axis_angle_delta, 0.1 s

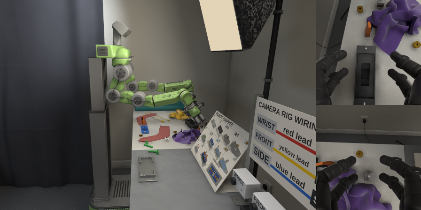R 631 -268 123, 57 5 -82, 8 -100 0, 41, tips 18 -29 147, 18 28 147, -18 28 147, -18 -28 147. L 630 -27 125, 7 -51 -86, -99 -14 0, 76, tips 18 46 147, 18 -46 147, -18 -46 147, -18 46 147. Base. Camera 186 -1615 604, 9 96 -25, 100 -9 2

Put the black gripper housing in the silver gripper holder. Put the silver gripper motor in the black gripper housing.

right position: 0.1 -0.1 -1.7; rotation: -0.07 -0.98 -0.18 2.8; gripper: 4.1; thumb: 0.0 0.0 0.0; index: 0.0 0.0 0.0; middle: 0.0 0.0 0.0; ring: 0.0 0.0 0.0
left position: 0.3 2.3 -2.4; rotation: 0.88 0.25 -0.40 1.3; gripper: 7.6; thumb: 0.0 0.0 0.0; index: 0.0 0.0 0.0; middle: 0.0 0.0 0.0; ring: 0.0 0.0 0.0
base: 0.0 0.0 0.0
